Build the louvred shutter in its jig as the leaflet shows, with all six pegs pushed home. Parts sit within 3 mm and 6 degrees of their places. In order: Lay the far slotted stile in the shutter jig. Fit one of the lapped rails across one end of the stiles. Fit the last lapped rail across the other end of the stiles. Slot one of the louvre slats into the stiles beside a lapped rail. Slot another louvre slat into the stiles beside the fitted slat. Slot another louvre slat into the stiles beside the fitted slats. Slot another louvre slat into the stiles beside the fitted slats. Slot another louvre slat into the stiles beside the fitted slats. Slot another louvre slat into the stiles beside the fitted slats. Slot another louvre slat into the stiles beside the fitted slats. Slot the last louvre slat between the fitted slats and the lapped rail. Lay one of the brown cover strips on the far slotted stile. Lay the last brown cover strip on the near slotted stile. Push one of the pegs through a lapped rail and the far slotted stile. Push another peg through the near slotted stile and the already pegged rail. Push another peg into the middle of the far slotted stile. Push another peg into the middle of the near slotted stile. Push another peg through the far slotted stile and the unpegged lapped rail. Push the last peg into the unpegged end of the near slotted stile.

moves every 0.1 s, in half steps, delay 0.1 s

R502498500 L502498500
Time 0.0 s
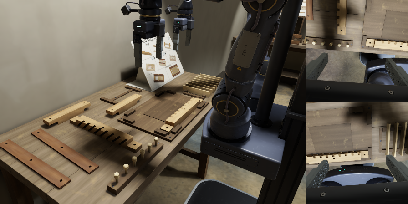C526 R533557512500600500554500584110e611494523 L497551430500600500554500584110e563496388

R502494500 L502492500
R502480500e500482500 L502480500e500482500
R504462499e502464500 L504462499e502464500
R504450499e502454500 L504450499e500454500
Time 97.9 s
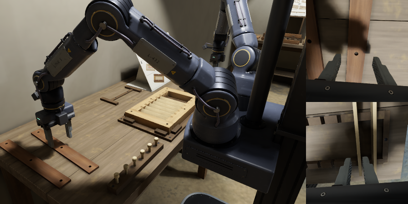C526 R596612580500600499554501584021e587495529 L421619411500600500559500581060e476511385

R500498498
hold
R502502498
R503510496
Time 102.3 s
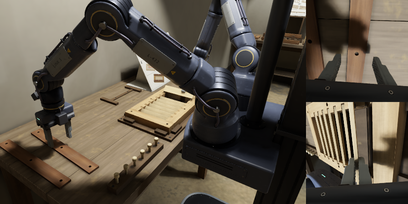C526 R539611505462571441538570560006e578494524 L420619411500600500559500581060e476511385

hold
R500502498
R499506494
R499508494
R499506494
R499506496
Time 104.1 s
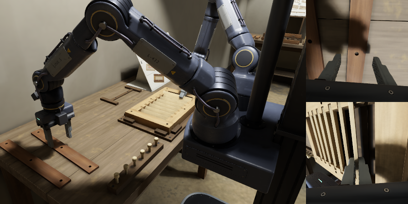C526 R536617501462571441538570560006e573499528 L420619411500600500559500581060e476511385

R497508491
R497506493
R497508493
R499506494
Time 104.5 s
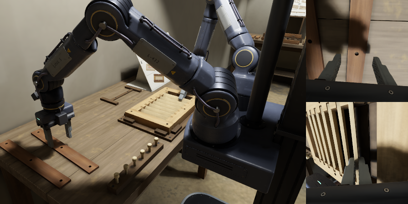C526 R535619499462571441538570560006e571501529 L420619411500600500559500581060e476511385

R501504496
hold
hold
R502500498500500500510
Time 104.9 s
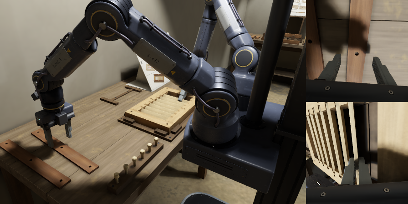C526 R535620498462571441538571560006e571501530 L420619411500600500559500581060e476511385

R502500498500500500507
hold
hold
R500498500
R504494503
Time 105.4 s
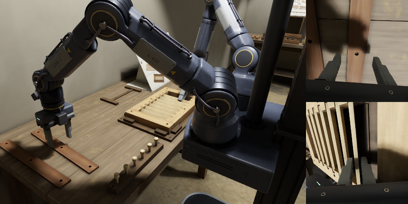C526 R535620498462571441538571560013e571501530 L420619411500600500559500581060e476511385

R507488509
R513478517
R516470525500500500508
R526464539
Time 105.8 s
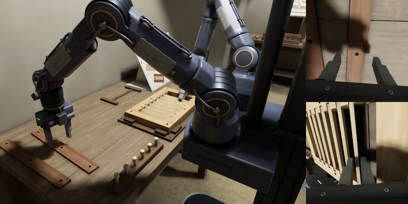C526 R537617501462571441538570560013e574498528 L420619411500600500559500581060e476511385

R539460555502500498500
R553468572507500495500e534474479
R561484583516500491500e525480482
R566496588520498487500
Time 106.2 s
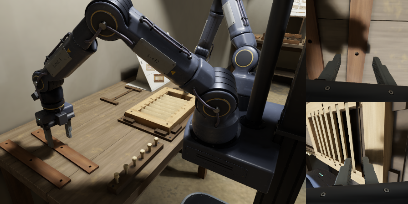C526 R545610513463574443540567562021e582493523 L421619411500600500559500581060e476511385

R568502591523498486500
R569504593523500486500
R569504593523500486500
R569504593523500486500
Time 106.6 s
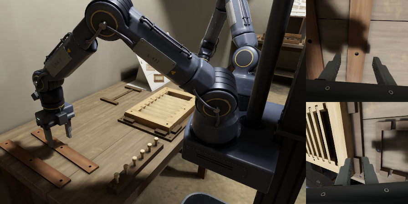C526 R559610532471585456546553572021e585491523 L420619411500600500559500581060e476511385

R569504593523500486500
R569502593523500486500e495506507
R569502593523500486500
R569502593523500486500
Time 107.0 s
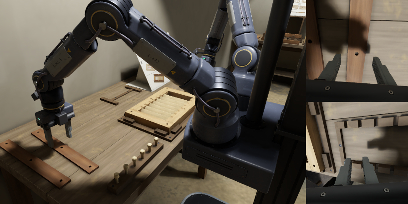C526 R574611551481593470550536579021e586492524 L420619411500600500559500581060e476511385

R571502595525500486500
R571500593525500486500
R570500591523500486500
R566500588523500486500
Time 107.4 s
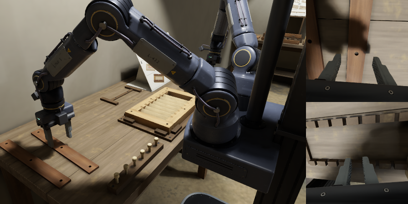C526 R588611570490598485553518583021e586495528 L420619411500600500559500581060e476511385

R563500584520500487500e492522523
R551500568518500489500
R533500544511500494500
R516498523507500497500
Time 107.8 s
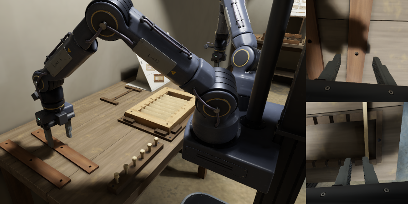C526 R600612586499600498554502584021e586499533 L420619411500600500559500581060e476511385

hold
R502498500
hold
hold
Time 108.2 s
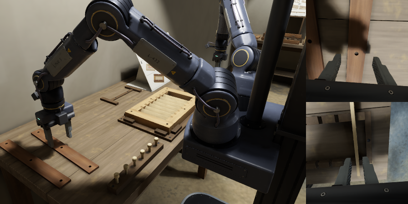C526 R601612588500600500554500584021e586499533 L420619411500600500559500581060e476511385

hold
hold
R501498496
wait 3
R502506500
R502516500
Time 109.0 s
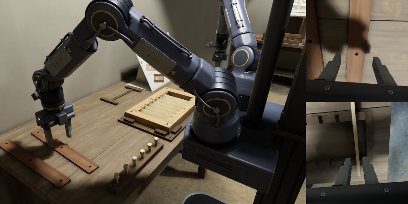C526 R601612588500600500554500584021e586499533 L420619411500600500559500581060e476511385

R502530500
R502538498502500498500
R502534498
R500524498
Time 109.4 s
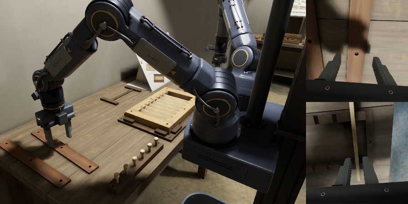C526 R601618588500600500554499584021e585503536 L420619411500600500559500581060e476511385

hold
hold
hold
R502498498500500500479
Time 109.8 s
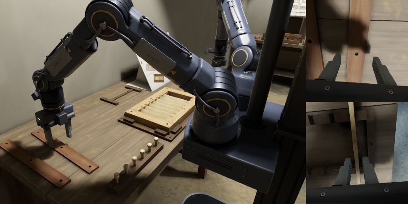C526 R601620588500600501554499584021e585504537 L420619411500600500559500581060e476511385

hold
hold
hold
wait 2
R500494500
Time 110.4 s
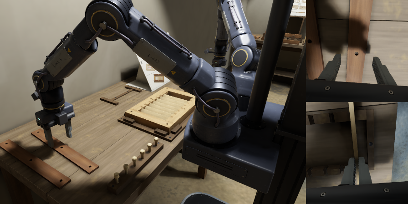C526 R601620588500600501554499584006e585504537 L420619411500600500559500581060e476511385

R500484498
R500468498
R502452498
R492444486498500502500
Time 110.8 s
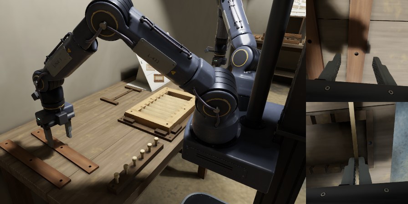C526 R601616588500600501554499584006e586501534 L420619411500600500559500581060e476511385

R474440463493500505500
R456454438486500508500e500462455
R441474417480500513500e498472463
R433492407475500516500
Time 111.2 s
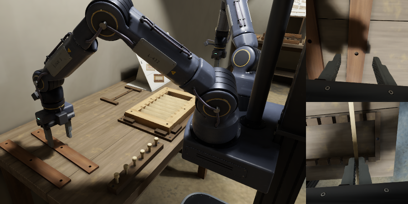C526 R595606579496600495554507584006e586493525 L421619411500600500559500581060e476511385

R431500403473500518500
R430502401471500517500
R428500400471500517500
R429500403471500517500
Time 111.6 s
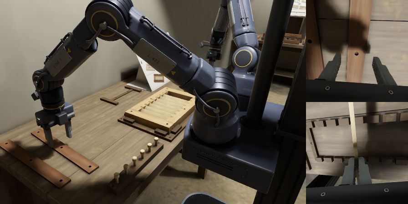C526 R580606559485596476552529581006e588490522 L420619411500600500559500581060e476511385

R429500403472500520500
R429498403470500519500e490502500
R429498403470500519500e483504503
R429498403471500517500
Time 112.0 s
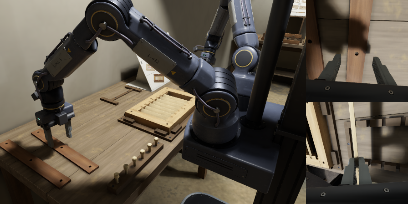C526 R565606540473586457547551573006e586490521 L420619411500600500559500581060e476511385

R431498405473500518500
R434502410477500516500
R441512417483500513500
R455518433488500508500
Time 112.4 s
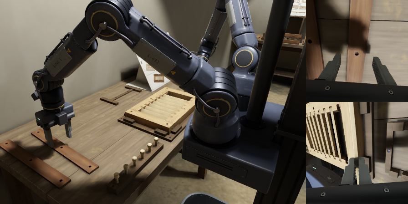C526 R550606521463574443540568562006e583493524 L420619411500600500559500581060e476511385

R473520457495500503500
R490516478
R497508493
hold
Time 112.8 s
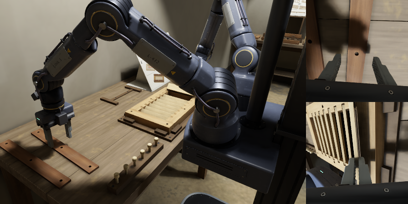C526 R544610513462571441538571560006e580495525 L420619411500600500559500581060e476511385

R502500500
hold
R502500498
R499504496
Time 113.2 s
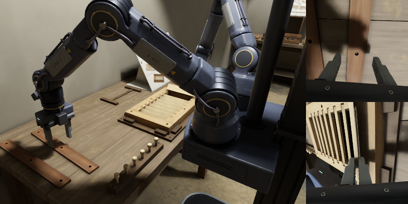C526 R544610513462571441538571560006e580495525 L420619411500600500559500581060e476511385

R499506494
R499508494
R499506494
R499508494
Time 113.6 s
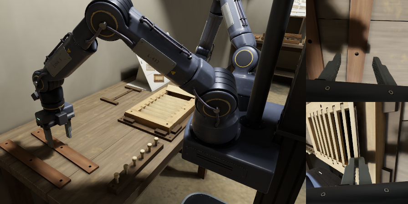C526 R544612512462571441538571560006e578496526 L420619411500600500559500581060e476511385

R499508496
R499508496
R499506496
R499504496
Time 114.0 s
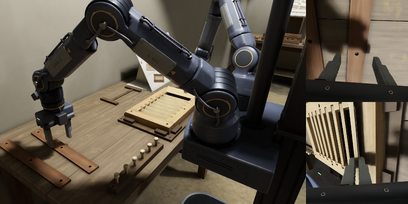C526 R543613511462571440538571559006e577497527 L420619411500600500559500581060e476511385

R500502498500500498510
R502500498500500498507
hold
hold
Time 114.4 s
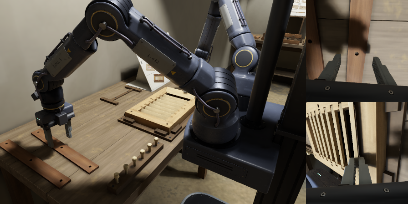C526 R543614510462571440539570560006e577497527 L420619411500600500559500581060e476511385

hold
hold
hold
hold
L502506498
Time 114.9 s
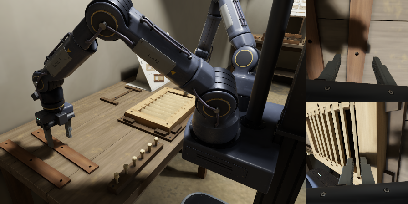C526 R543614510462571440539570560012e577497527 L420619411500600500559500581060e476511385

L502514498
L502526498
L500534500
L500530500
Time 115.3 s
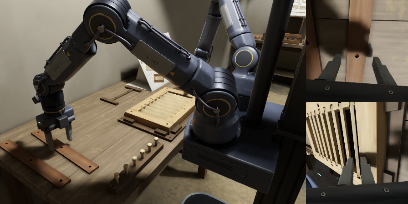C526 R543614510462571440539570560012e577497527 L420624411500600500559500581060e474514386

L502520500
L500508500
hold
hold
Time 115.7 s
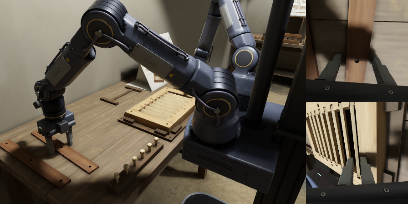C526 R543614510462571440539570560012e577497527 L420628411500600500559500581060e473516386

L502498500500500500467
hold
hold
hold
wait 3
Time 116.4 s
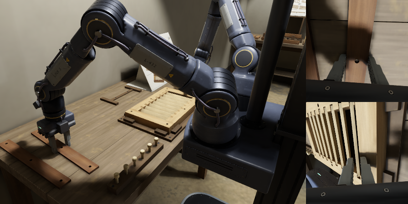C526 R543614510462571440539570560012e577497527 L420628411500600500559500581040e473516386

hold
L502496498
R504496503 L502486498
R507492507 L502472500
R508486512 L502454500
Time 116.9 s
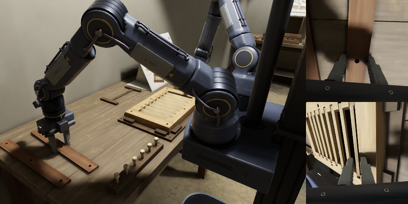C526 R543613511463571441539570560013e578496527 L420625411500600500559500581039e474514386

R513478517e506490489 L506438503
R519466530 L523432522e527462497
R527458541500500500540 L541436544500504500500
R532460548502500500540 L555454560500518500500
